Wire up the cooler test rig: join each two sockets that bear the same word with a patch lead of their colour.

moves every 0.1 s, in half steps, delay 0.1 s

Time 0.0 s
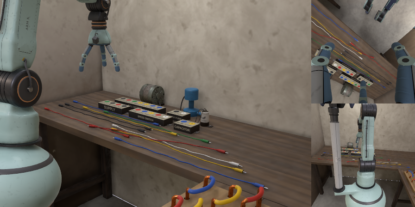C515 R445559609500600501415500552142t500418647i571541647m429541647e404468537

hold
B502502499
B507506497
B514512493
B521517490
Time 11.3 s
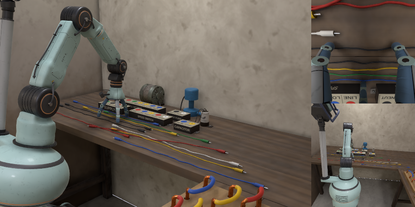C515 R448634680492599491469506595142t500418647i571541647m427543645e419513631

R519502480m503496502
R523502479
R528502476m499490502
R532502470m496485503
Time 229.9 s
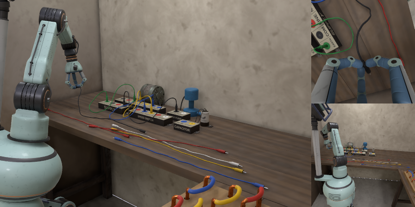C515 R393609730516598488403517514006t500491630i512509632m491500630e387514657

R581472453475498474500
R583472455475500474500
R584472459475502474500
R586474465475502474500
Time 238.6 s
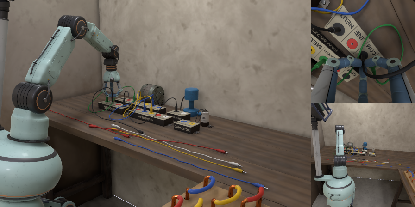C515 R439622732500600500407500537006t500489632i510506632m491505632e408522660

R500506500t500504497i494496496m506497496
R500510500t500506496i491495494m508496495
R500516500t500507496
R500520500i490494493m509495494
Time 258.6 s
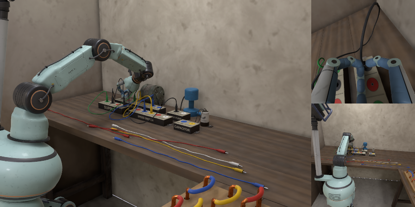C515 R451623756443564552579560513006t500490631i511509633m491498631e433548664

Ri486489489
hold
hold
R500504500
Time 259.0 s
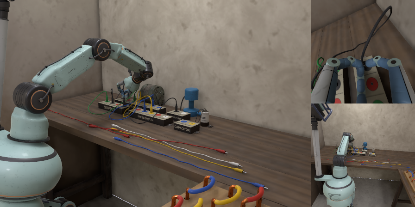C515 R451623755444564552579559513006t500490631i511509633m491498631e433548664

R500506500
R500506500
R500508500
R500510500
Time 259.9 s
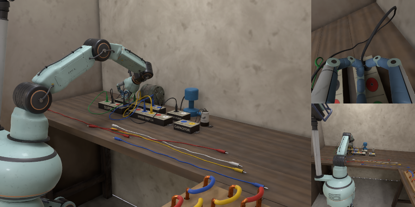C515 R451624756444564552579559513006t500490631i511509633m491498630e433548664

R500500502487502490500t500499500i501500500m499501500
R499498504476504481500t500497500i503502500m497502500
R497494506470506472500t500497500i504503500m496502500
R497490506464508467500t500497500i503502500
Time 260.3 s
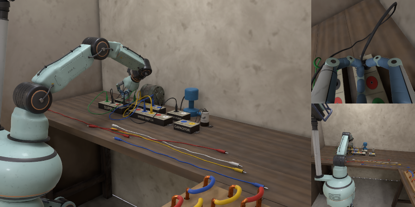C515 R451624756449572547584554507009t500488631i512509634m490499631e431546665

R499488506461508464500i501500500
R499490506459508462500i500499499m498505500
R499492504461508462500t500499501i499498499m498506501
R499492504463508463500t500498501m499506501
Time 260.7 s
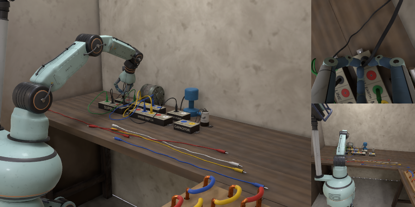C515 R452623756473593525595530490015t500485631i515511633m487501631e422544669

R499496504466508467500
R500498502472508472500i500499500m500503501
R500500500484504484500
hold
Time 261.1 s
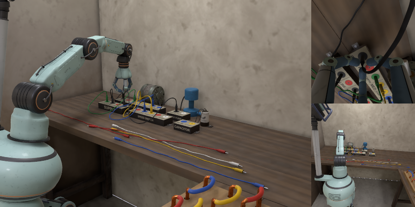C515 R452622756498600503598503480016t500484632i514509633m486507632e416549677

R500500500498500500500
hold
R498502500500500500500
hold
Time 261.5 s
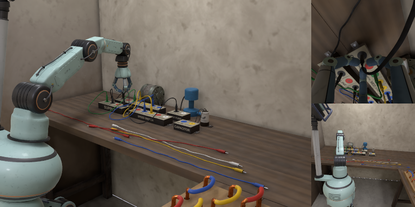C515 R452622756500600500598500479017t500484632i514509633m486508632e415551678

hold
R498500502t500505500i496497500m504498500
R496502501
Rt500505500i495497500m504498500
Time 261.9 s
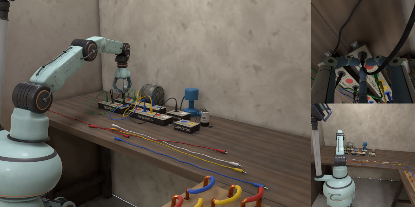C515 R452622756500600500598500479015t500485632i514508633m487508632e415550678

Rt500502499i496498498m503498498
Rt500507495i490494492m510494493
Rt500502499i496498497m504498498
R500506500t500504498i493496496m506497496
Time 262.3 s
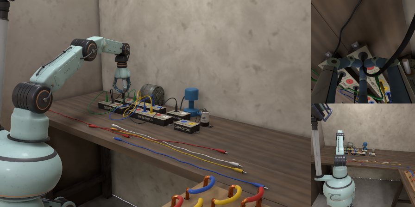C515 R452622756500600500598500479003t500490631i508505631m492505631e415550678

R500510500t500506497i491495494m508495495
R500516500
R500522500t500506496m509495494
R500524500m508495495
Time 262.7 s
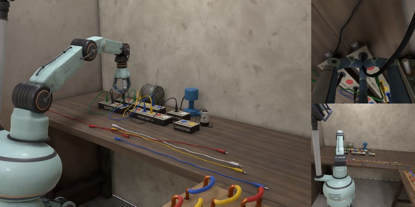C515 R452623756500600500598500479003t500490631i508504631m492505631e415550678

R500526500t500505497i492495495m508496495
R500530502
R500532502t500507496i490494493m510494493
R500530502t500509496i488493492m512493492
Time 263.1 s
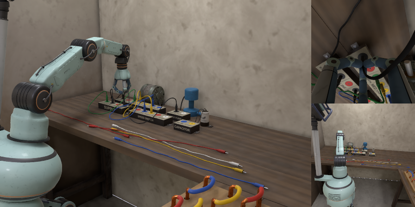C515 R452624756501600501598500479004t500490631i508505631m491505631e415551678

Rt500511495i486492490m514492490
Rt500512493i484491488m516491488
Ri483490487
R500528500
R500518500
R500506502
R500500502
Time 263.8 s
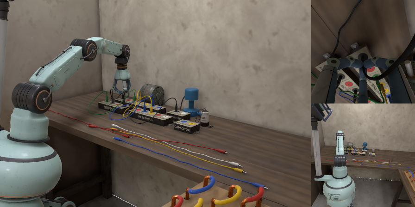C515 R452624756501600501598500479004t500490630i508505631m491505631e415550678

R500496500t500511493i485491488m515491488
R500496500t500509494i487492490m513492490
Rt500507495i489494492m510494492
Rt500506497i492495495m508496495
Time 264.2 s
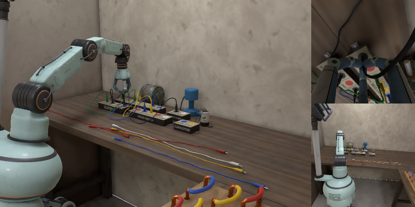C515 R452624756500600500598500479003t500490632i508505632m491505632e415551678

Rt500504497i494497496m506497496
Rt500503498i496497497m504498497
Rt500499499i500500498m500500498
Rt500490501i509505500m492505500
Rt500483501i515509500m486508501
Rt500484501i514508501m486508501
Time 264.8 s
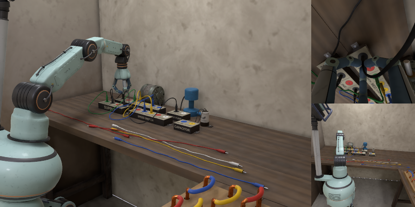C515 R452623756500600500598500479013t500484633i512507632m488507632e415551678

hold
hold
Rt500500499i502501500
hold
hold
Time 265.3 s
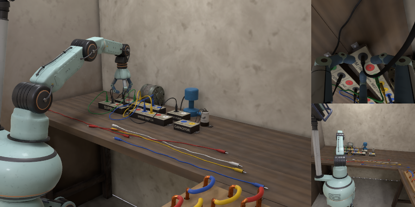C515 R452623756500600500598500479039t500472632i524514633m476514632e415550678

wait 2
R500498500
R500492500
R500484500
R500472500
R498460500
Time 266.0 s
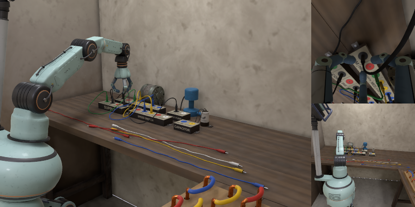C515 R452622756500600500598500479039t500472632i524514633m476514632e415550678

R496448497
R495442495
R491440491
R490442486
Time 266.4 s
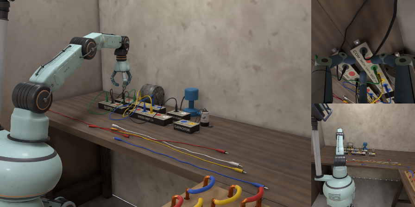C515 R451611756500600500598500479039t500472632i524514633m476514632e414547677

R486450484
R486458484
R490472486
R493484491
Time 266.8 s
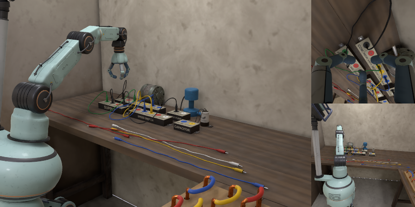C515 R448599752500600500598500479039t500472632i524514633m476514632e412540673

hold
hold
R500500500
hold
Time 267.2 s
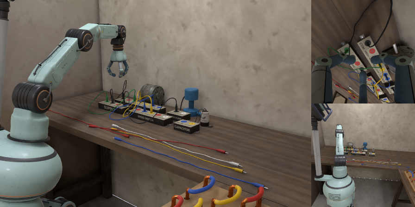C515 R447597751500600500598500479039t500472632i524514633m476514632e411538672

R498500498t500505500i496498500m504498500
R495500477500492500500t500506500
R489500450500480502500i496497500m504498500
R484500429501458504500t500500499i497498499m502499499
R481502421501438504500t500500501i498499500m502499500
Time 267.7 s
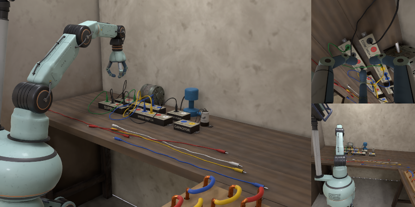C515 R446598746500600500599500486031t500478632i521512633m479512632e410531667

R481502421501428504500t500501499i496498498m504497498
R484500427503426506500t500501500i500500501m501499500
R485500431503424506500i501500501
R485502433503424505500t500500501m499501501
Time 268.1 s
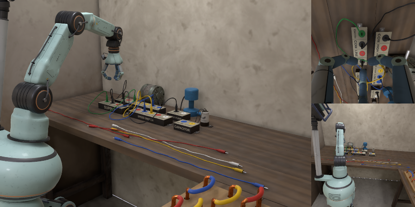C515 R442598729496600502593503536026t500478632i518510632m482510631e406516652

R484502437505424505500
R484500439505424505500
R486500440508424503500
R488502440508426501500
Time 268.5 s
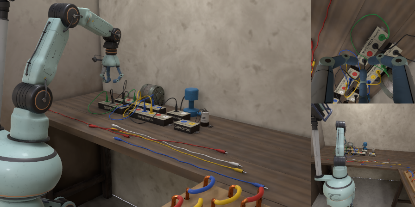C515 R439598715492600502558503581027t500478633i519510633m481511632e403508641

R486502440508424501500
R486502442508424501500
R486506442508424501500
R486510442508426499500
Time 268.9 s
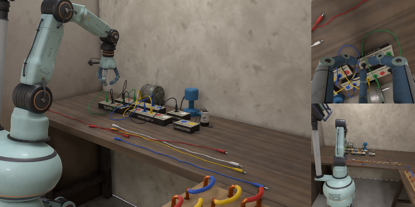C515 R436599702490599504505496600027t500478633i519510633m481511632e398503632

R486514442508426499500
R486518442508424497500
R486522442510424497500
R486526440508424497500
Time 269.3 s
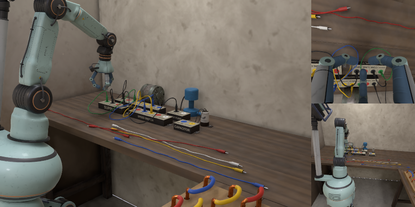C515 R433602689489599505451490587027t500478633i519510633m481511632e394500624

R486530440509424495500
R486536438509424495500
R483540435507424495500
R483542433507424495500
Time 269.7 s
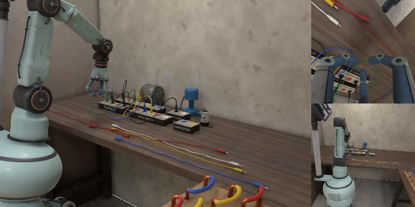C515 R430608676488599506412487546027t500478633i519510633m481511632e390498618

R485544433505432495500
R484546437503440494500
R488542452503460496500
R492534467500482498500
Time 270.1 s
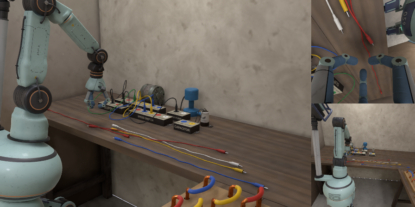C515 R427618661490599505401490496027t500478633i519510633m481511632e387497614

R496522483
R499508496
hold
hold
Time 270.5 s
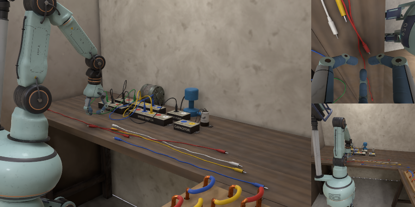C515 R426623657490599504401491488027t500478633i519510633m481511632e387497615

hold
R505526491t500494500i505504499m494503500
R509552481
R509562479i504503500
R508560485
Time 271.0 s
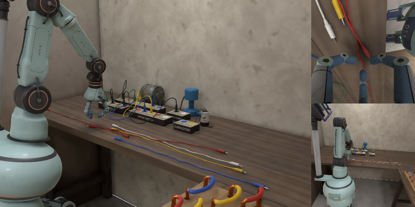C515 R427629655490599504401491488036t500474633i522513632m478513632e391498618

R503548490
R501534496
R500516500
R498506500500502500500
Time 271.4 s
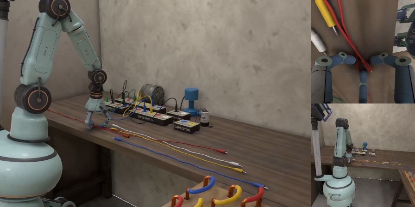C515 R428639652490599504401491488039t500473631i524514633m476514632e399501625

hold
Rt500498502
Rt500498503
hold
Rt500497504
hold
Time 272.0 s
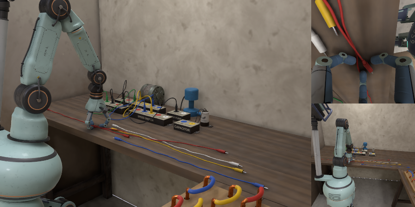C515 R428639652491600504401492489039t500473631i524514632m476514632e399501625

Rt500502503i496497500m504498500
Rt500503501
Ri496497500m504498500
Rt500502501i496498500m504498500
Ri496498500m504498500
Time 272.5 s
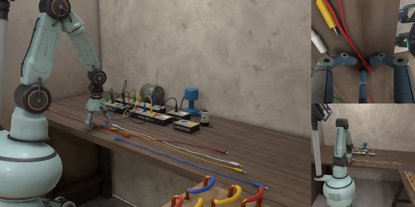C515 R428639652492600504401492489032t500476631i520512632m479512632e399501624

Rt500502501i496498500m504498500
Rt500497501i496498500m504497500
Ri496498500m504497500
Ri496498500m504497500
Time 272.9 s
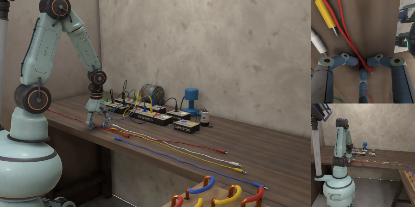C515 R428639652491600504401492489024t500478631i516509632m484510632e399501625

R498504500m504498500
Rt500503501i496498498m504498497
Rt500507499i492496495m509496494
Rt500510497i488494491m513494490
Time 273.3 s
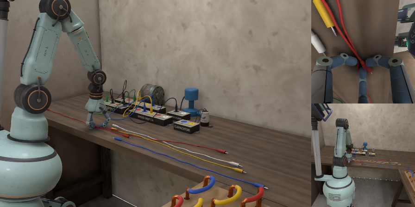C515 R428640652491600504401492488020t500477630i513507632m486507633e399501625

Rt500508498i489494493m512494492
Ri489495493
Ri488495493m511496493
Rt500505498i487495493
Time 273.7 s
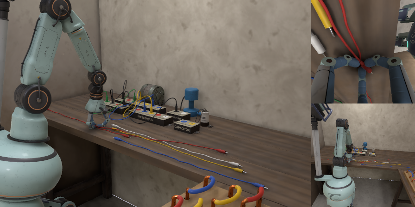C515 R428640652491599504401491488012t500483629i512505630m489503630e399501625

Rm512497493
Rt500506498i487494493
Rm512496493
Rm513496493
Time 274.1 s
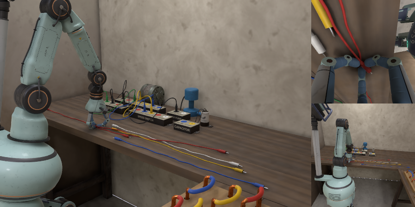C515 R428640652491599504401491488011t500484629i512505631m489503630e399501625

Ri486494492
hold
R498498500t500506497
R498492500
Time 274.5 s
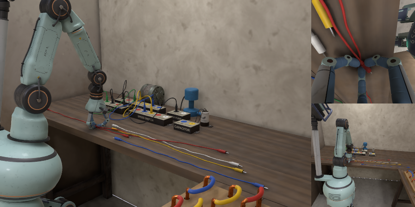C515 R428640652491599504401491488011t500484630i512505631m489502631e399501625

R500486500t500507497m513496492
R500480500i485493491m514496492
R500478500
R500478500t500507495
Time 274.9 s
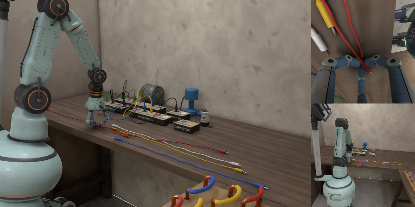C515 R428637652490599504401491489010t500485631i512505632m489501631e397500623

R500482500i484493490m514497491
R500484500t500508496
Rt500505497i488495493m511499494
hold
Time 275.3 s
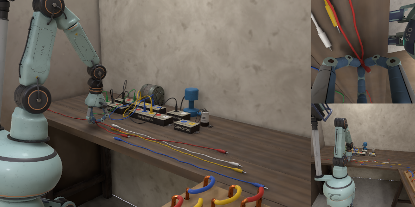C515 R428633652490599504401491489009t500485631i512505633m490501632e394499620

Rt500505497i487494493
hold
hold
R507480505
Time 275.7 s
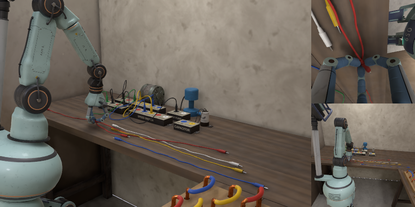C515 R428633652490599504401491489009t500485632i512505633m490501632e393499620

R517458510
R526442516496498499500
R535430523490498501500
R548428531482498498500t500506496i486494491m512498493
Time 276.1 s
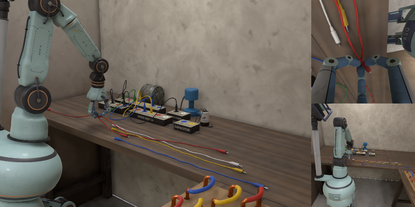C515 R431625654491600503401491488009t500485632i512505634m490501632e390498617

R559432538476496495500t500507495i485493490m513498492
R566440545473496490500t500508495i484492489m514497491
R572448548470498486500i483492488m515497490
R576452551469500478500
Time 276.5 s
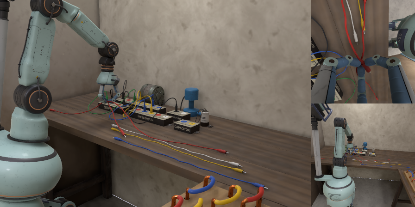C515 R443610662495599487401493487009t500486632i512505633m490500632e393499621

R576458553472498470500t500508494
R575462557473498462500
R573468558478500455500
R570478562484498451500
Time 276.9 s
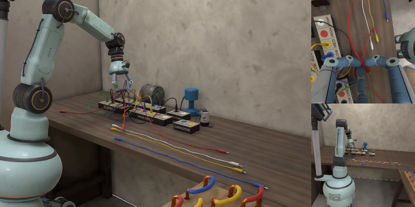C515 R460600673515593466402511486008t500486632i512505633m490500632e402504633

R570488566489498446500
R565506570495496445500
R559528567501494448500
R545558553507494450500
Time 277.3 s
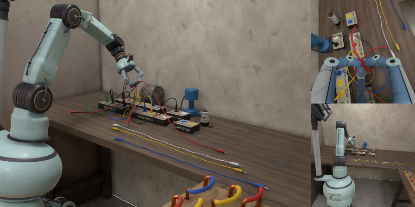C515 R476597687548577459413546483008t500487632i512505633m490500632e405511645

R528582534510494457500
R512588516508494471500
R503580506504496486500
R500560500
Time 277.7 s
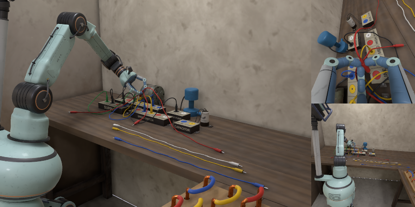C515 R483611695571561464431570484008t500487632i512505633m490499632e409520655

R500546498
R500524498500500500500
Ri483491489
hold
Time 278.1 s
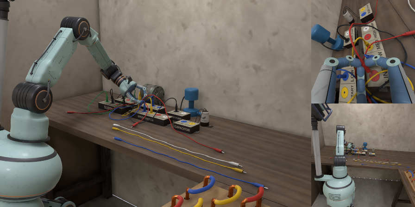C515 R484621695572560465432572484008t500487632i511506633m491499631e411524660

hold
hold
R498508498498496500500
R497516495496494501500
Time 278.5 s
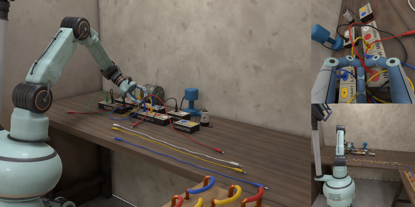C515 R483621695572560465432572484008t500487632i511506634m491499631e411524660

R499516496496496501500
R505512495m515498491
R509508493
R509508493
